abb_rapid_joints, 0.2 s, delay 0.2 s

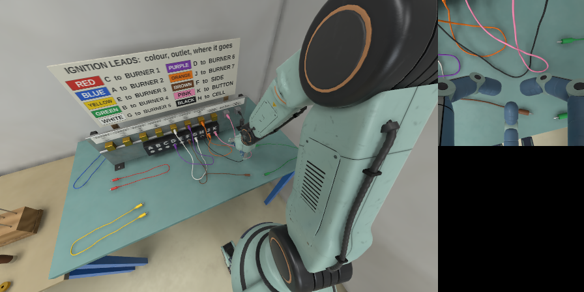R joints 11 12 137 160 0 -38, 415 -90 970, 41 -10 -90, -64 -74 -21, 26, tips 0 -21 132, 18 10 132, -18 11 132. Torso joints 301. Base. Camera 40 181 1547, 57 -24 -78, -38 -92 0
MoveAbsJ [11.3,12.0,136.8,159.9,-0.1,-37.7], vmax, fine, tool0;
g_MoveTo 26.1;
Set_thumb [0.0,-21.3,132.2];
Set_index [17.9,10.2,132.2];
Set_middle [-18.2,11.0,132.4];
Set_torso [300.9];
Set_base [0.0,0.0,0.0];

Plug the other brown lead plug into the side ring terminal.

MoveAbsJ [4.3,15.0,133.7,137.7,-16.3,6.2], vmax, fine, tool0;
Set_index [17.4,10.7,131.6];
Set_middle [-17.8,10.9,132.4];
